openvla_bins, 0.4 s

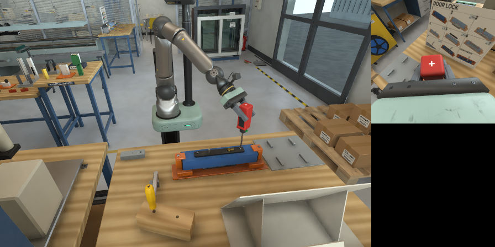R 255 -31 847, 59 78 -21, -73 40 -56, 42. Base. Camera 716, -4 -84 -54

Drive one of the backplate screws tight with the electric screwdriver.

128 129 129 129 128 127 3 128 128 128
